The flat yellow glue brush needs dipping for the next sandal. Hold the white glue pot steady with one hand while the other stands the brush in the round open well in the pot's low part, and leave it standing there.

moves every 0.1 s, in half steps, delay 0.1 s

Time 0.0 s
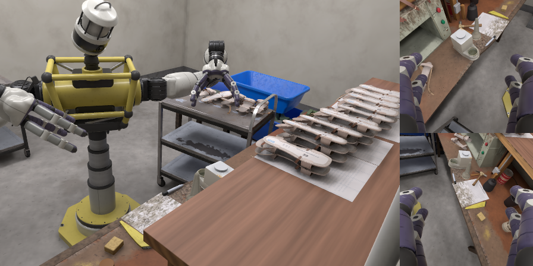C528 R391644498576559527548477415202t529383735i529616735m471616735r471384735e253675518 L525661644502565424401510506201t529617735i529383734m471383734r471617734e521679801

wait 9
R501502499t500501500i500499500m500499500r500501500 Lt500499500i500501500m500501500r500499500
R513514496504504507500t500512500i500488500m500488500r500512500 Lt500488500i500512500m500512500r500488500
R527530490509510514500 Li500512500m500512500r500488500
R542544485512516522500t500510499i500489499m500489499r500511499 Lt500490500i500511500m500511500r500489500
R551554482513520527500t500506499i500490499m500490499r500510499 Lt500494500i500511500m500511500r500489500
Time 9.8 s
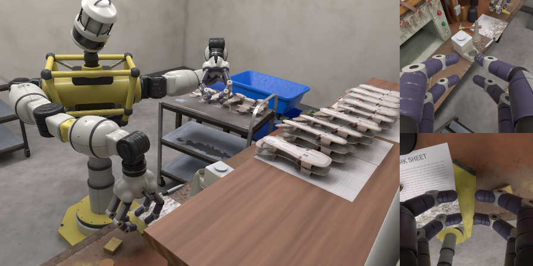C528 R452727480502600499425501434035t529470710i529530710m471528710r471478710e353657546 L525656644502565424401510506034t529530735i529470734m471470734r471530734e522674801

R500506500
hold
hold
hold
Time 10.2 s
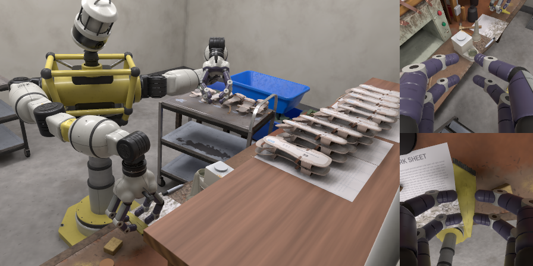C528 R452728480502600499425501434035t529470710i529530710m471528710r471478710e353657547 L525656644502565424401510506034t529530735i529470734m471470734r471530734e522674801

R494488503506506497500 L480492486503508497500
R485472507514512494500 L456484471507516493500
R475458506521518493500 L436478454510522487500
R468454510527522493500 L426478444511526486500
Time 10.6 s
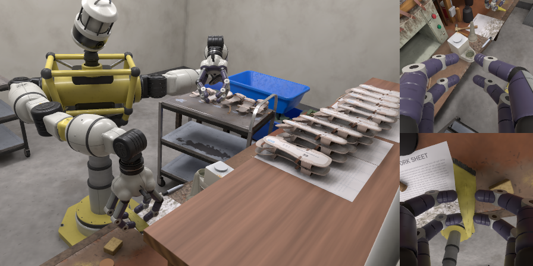C528 R449723482505600507420508440035t529470710i529530710m471528710r471478710e350655545 L517653639499568427402515516034t529530735i529470734m471470734r471530734e531669793

R468456510525522494500 L429478444511528489500
R468464510524520495500 L434480447511528491500
R468468510524518495500 L439480451508526491500
R470470510521516495500 L443482453507524493500
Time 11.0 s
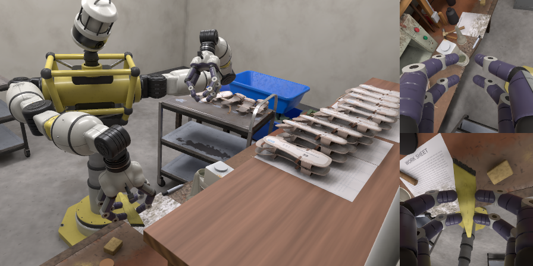C528 R443714485511597522413520455035t529470710i529530710m471528710r471478710e344653540 L503649629492574433409522535034t529530735i529470734m471470734r471530734e550661767

R469474509520514497500 L447484457506524494500
R473476513521514498500 L450486457506524494500
R473476513521514498500 L451486455506522494500
R473478513521514498500 L450486454506522494500e539490357
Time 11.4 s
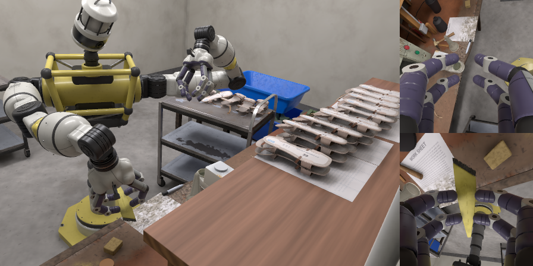C528 R438709488516593533409527468035t529470710i529530710m471528710r471478710e337654536 L492646620486577437417525549034t529530735i529470734m471470734r471530734e562659739

R471476516524514498500 L447486451507524493500e529478364
R471476522527516498500t500507496i500491496m500492497r500510495 L441484446507528493500e519468365
R469474526530518501500 L433484434508532491500e512460358
R472476534533518501500 L430484426506534491500e501464350
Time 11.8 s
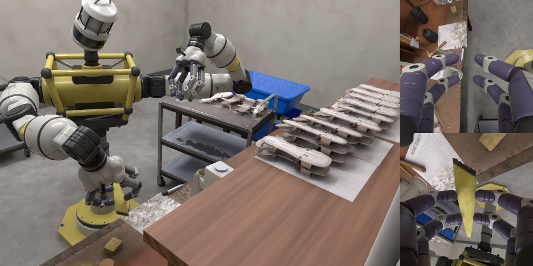C528 R432703493521586546406531485035t529470710i529530710m471528710r471478710e329657531 L479643609479581445430526566034t529530735i529470734m471470734r471530734e567653709

R479474544535520501500 L431484425506534491500e494468352
R488478547534518502500 L435486423503534494500
R498478551535518504500 L437488422503536494500
R511480552538516504500 L444492420500536494500
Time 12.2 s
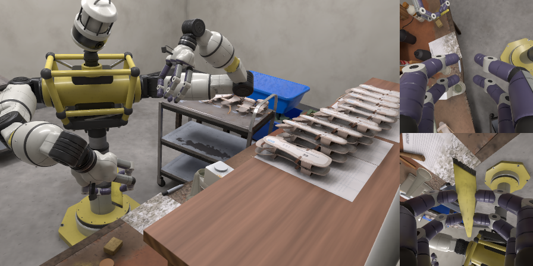C528 R430697503527575561405530506035t529470710i529530710m471528710r471478710e321664527 L465640593471585456451527583034t529530735i529470734m471470734r471530734e564647677

R518486553538516504500 L445496419499534496500
R525488555537514505500 L452498417500534497500
R529488556538514507500 L458500414499534499500e468502410
R533492552538512507500 L466508414499534499500
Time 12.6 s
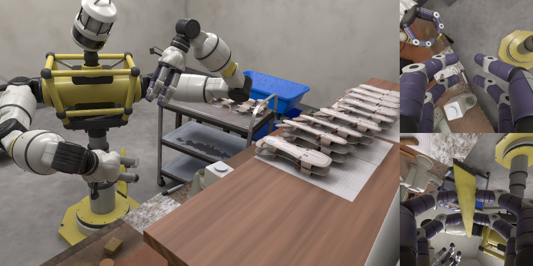C528 R435693515532559575405521524035t529470710i529530710m471528710r471478710e321672527 L454639576463587467477525594034t529530735i529470734m471470734r471530734e556646653

R536492555537512508500 L471512416496534499500
R540494556537510508500 L479518413494534500500
R540494550537510508500 L489522417494532500500
R537494545533508507500 L498528422496532501500
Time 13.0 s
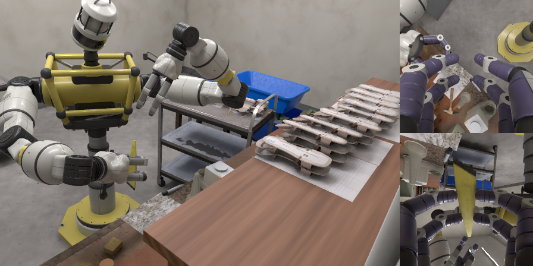C528 R443691526535541585407507535035t529470710i529530710m471528710r471478710e325681529 L448643558456587478503526597034t529530735i529470734m471470734r471530734e548650636

R530494538526506505500 L503534425494534503500
R517498520514504503500 L512542431494532503500
R507500507 L512546442494532503500e484532473
L505540460493526502500e490524482
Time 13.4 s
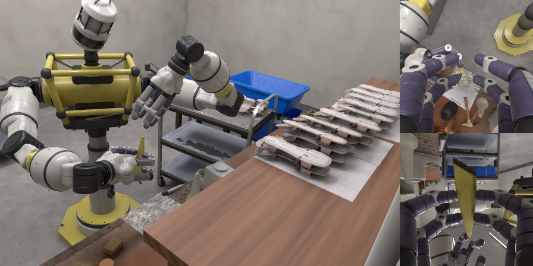C528 R447690532536532588407500538035t529470710i529530710m471528710r471478710e327685531 L449650545449585490528527592034t529530735i529470734m471470734r471530734e542657626

R500500500501502499500 L501534476493520502500
L501520490494510500500
L501506499497502500500
hold
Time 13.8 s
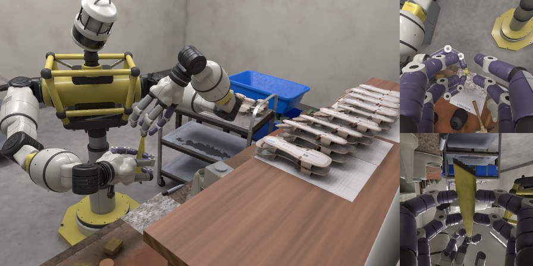C528 R447690532537531588408500538035t529470710i529530710m471528710r471478710e326686531 L449655541447584493537530588034t529530735i529470734m471470734r471530734e540660624

hold
hold
R500494500 L500494500
R500484500e506482503 L500484500e493498490
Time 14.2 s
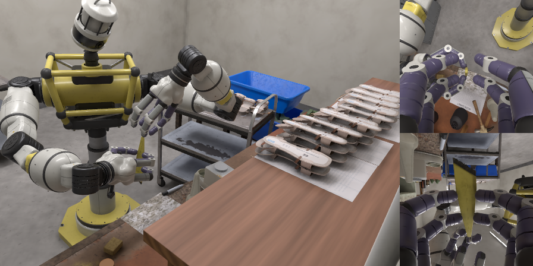C528 R447689532537531588408500539035t529470710i529530710m471528710r471478710e326686531 L449655541447585493536531588034t529530735i529470734m471470734r471530734e541660624

R500472500e506468503 L500472500e490492487
R500460500e504454504 L500462500e489478489
R500456503e503448503 L501456501e489468489
R501444501e503440503 L500446500e487460487
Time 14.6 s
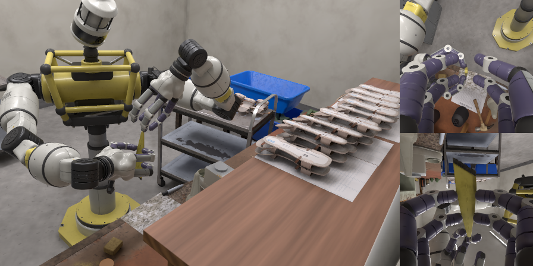C528 R447681532537531588408500538035t529470710i529530710m471528710r471478710e327677531 L449647541447584492536531588034t529530735i529470734m471470734r471530734e538656622

R499446501e503442503 L499444501e489458489
R500448500e501446501 L499450499e491456492
R500456500e501450501 L499456499e494458494
R500454500500500500500e503450503 L500454500e494458494
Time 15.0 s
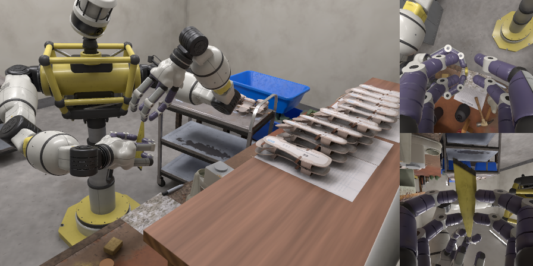C528 R447670532536531588408500538035t529470710i529530710m471528710r471478710e327666532 L449636541447584493536531588034t529530735i529470734m471470734r471530734e537647620

R500454500e503450503 L500452500e496458496
R500454500e501450501 L500454500e496458496
R500454500e500452500 L500456500e496458496
R500454500e500452500 L500456500e496460496
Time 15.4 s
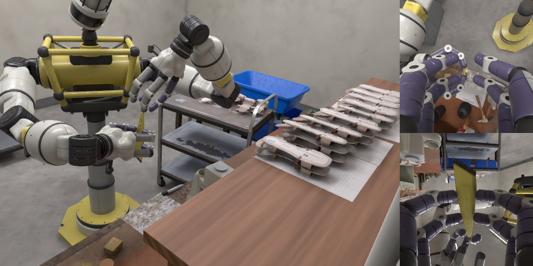C528 R447660532536531588408500538035t529470710i529530710m471528710r471478710e328656532 L449626541447584493536531588034t529530735i529470734m471470734r471530734e536638620

R500454500e500452500 L500454500e496458496
R500454500e500452500 L500454500e496458496
R500456500e500452500 L500456500e496458496
R500454500e500452500 L500456500e496460496
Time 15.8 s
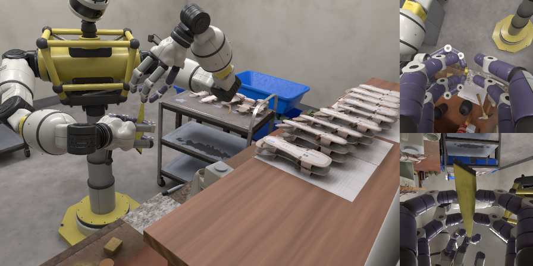C528 R447651532536531588408500538035t529470710i529530710m471528710r471478710e328645532 L449616542447585493536531588034t529530735i529470734m471470734r471530734e535630619

R500454500e500452500 L500454500e496458496
R500458500e500454500 L500458500e497460497
R500468500e500460500 L500466500e499466499
R500480500e500476500 L500480500
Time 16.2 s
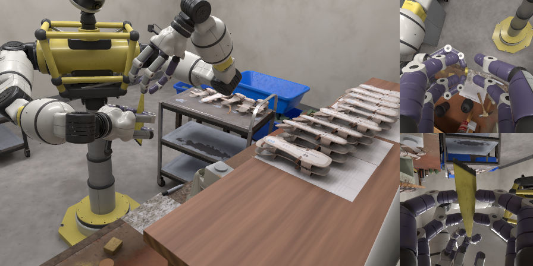C528 R447642532536531588408500538035t529470710i529530710m471528710r471478710e327636532 L449607542447585492536531588034t529530735i529470734m471470734r471530734e534622618

R500492500e499490499 L500492500
hold
hold
hold
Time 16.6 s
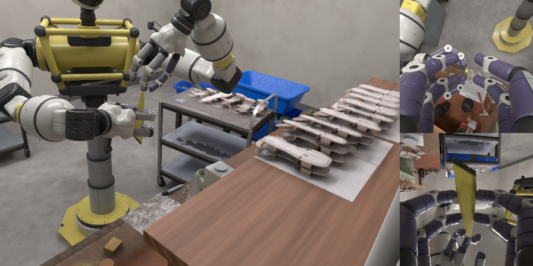C528 R447641532536531588408500538035t529470710i529530710m471528710r471478710e327635532 L449607541447585493536530588034t529530735i529470734m471470734r471530734e534621618

hold
L489518497500502500500e504498504
L479536496499504499500e513498515
L476542496e519490521
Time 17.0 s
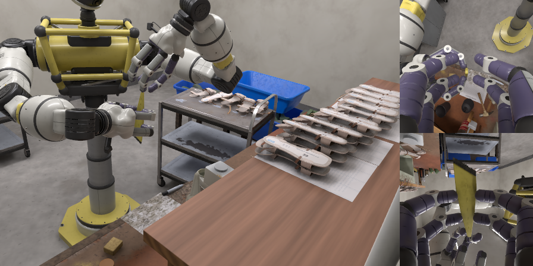C528 R447641532536531588408500538035t529470710i529530710m471528710r471478710e327634532 L447610541448585493538530587034t529530735i529470734m471470734r471530734e535621619

L480530497500502500500e519482521
L486526500500502500500e512498514
L493512496
L496506501
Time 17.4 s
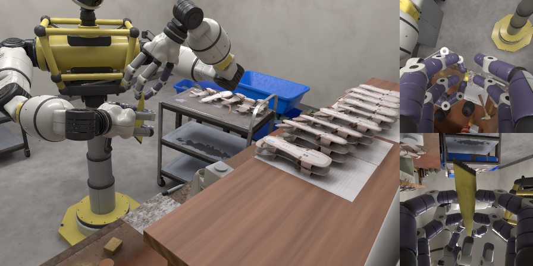C528 R447641531536531588408500538035t529470710i529530710m471528710r471478710e327634532 L444616540448585494539530587034t529530735i529470734m471470734r471530734e537619622

hold
L501500499
hold
hold
